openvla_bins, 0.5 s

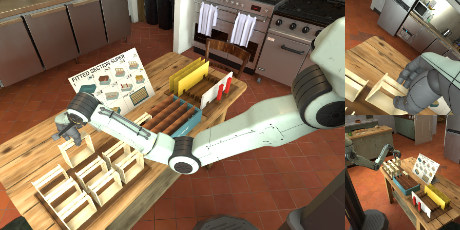R -375 91 845, -5 71 70, -76 -48 43, 28, tips 19 32 148, 31 79 150, 8 80 149, -13 50 70. Base. Camera 871, 2 -72 -69

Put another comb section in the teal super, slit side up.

192 74 155 133 125 131 30 128 128 128 128 128 128 128 128 128 128 128 128 128 128 128
